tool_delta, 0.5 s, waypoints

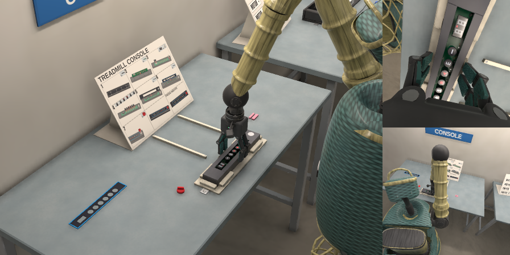R 147 1123 1466, 0 100 0, -84 1 54, 70. Base. Camera 1171, 0 57 82, 100 0 0

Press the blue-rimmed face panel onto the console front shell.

R544526447501499472500
